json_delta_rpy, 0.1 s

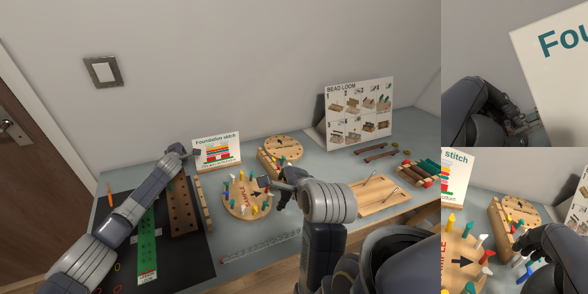R 366 -302 143, 22 1 -98, 81 -57 17, 82, tips 15 -2 124, 21 94 126, 4 96 125, -12 96 122, -28 97 106. L 733 -65 21, 36 -31 -88, -93 -8 -35, 7, tips 16 -36 124, 21 -58 126, 4 -58 126, -12 -53 122, -28 -55 109. Base. Camera 113 -28 597, 72 -24 -65, -32 -95 0

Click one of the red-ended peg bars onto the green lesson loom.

{"right": {"position": {"x": 13.8, "y": 16.3, "z": 8.5}, "rotation": {"roll": -1.2, "pitch": -0.3, "yaw": 3.3}, "grip": 0.65, "thumb": {"thumb_x": 0.0, "thumb_y": 4.0, "thumb_z": 0.2}, "index": {"index_x": 0.0, "index_y": -5.7, "index_z": 0.1}, "middle": {"middle_x": 0.0, "middle_y": -5.3, "middle_z": 0.0}, "ring": {"ring_x": 0.0, "ring_y": -6.2, "ring_z": -0.1}, "little": {"little_x": 0.0, "little_y": -4.9, "little_z": 0.9}}, "left": {"position": {"x": -2.2, "y": 15.7, "z": -0.2}, "rotation": {"roll": -0.3, "pitch": 0.4, "yaw": -0.4}, "grip": 0.00}}
